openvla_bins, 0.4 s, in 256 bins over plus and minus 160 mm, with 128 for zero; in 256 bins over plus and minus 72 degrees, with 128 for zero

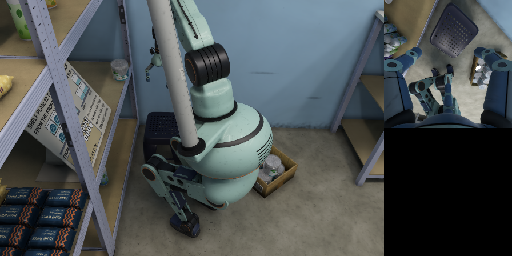R -154 -243 1584, -6 78 62, 99 -1 11, 111, tips 0 -64 147, 55 32 147, -55 32 147. Base. Camera 1393, 2 -75 -66

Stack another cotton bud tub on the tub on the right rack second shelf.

208 167 144 125 136 132 201 128 128 128 128 128 128 128 128 128 128 128 128
